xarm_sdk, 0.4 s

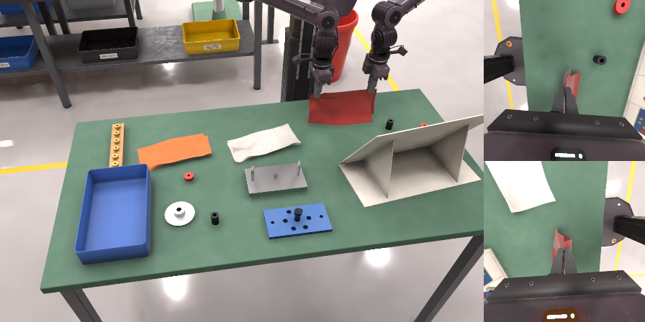R 456 -101 979, 0 0 -100, -100 0 0, 3. L 459 102 979, 0 0 -100, 100 0 0, 3. Base. Camera 1621 -530 1872, -69 9 -72, 14 99 -1
right.set_servo_cartesian([455.8, -100.7, 978.9, -179.9, 0.2, -90.0])
right.set_gripper_position(20)
left.set_servo_cartesian([459.0, 101.9, 978.8, 179.7, -0.1, 90.1])
left.set_gripper_position(19)
base.move(0.0, 0.0, 0.0)

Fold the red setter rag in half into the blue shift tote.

right.set_servo_cartesian([440.2, -102.8, 1005.5, -180.2, -0.2, -90.2])
right.set_gripper_position(14)
left.set_servo_cartesian([442.3, 99.9, 1005.5, 179.9, -0.2, 90.1])
left.set_gripper_position(0)
